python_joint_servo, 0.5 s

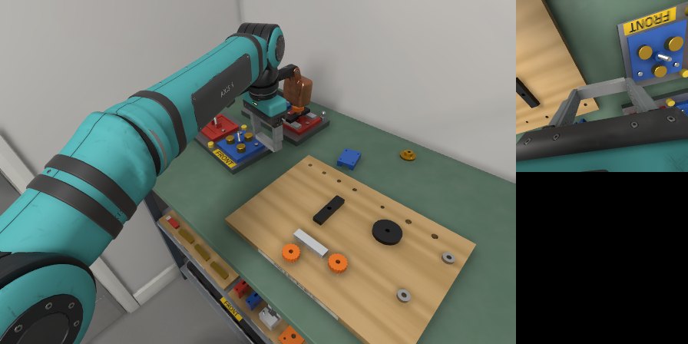R joints -31 14 80 -1 87 31, 698 375 111, 0 -1 -100, 0 100 -1, 75. Camera 359 -126 560, 38 63 -68, 81 -58 -8
arm.servo_j([-0.535, 0.242, 1.389, -0.009, 1.511, 0.537])
arm.gripper.move(0.075)

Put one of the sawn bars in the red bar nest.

arm.servo_j([-0.675, 0.402, 1.178, 0.002, 1.561, 0.654])
arm.gripper.move(0.065)
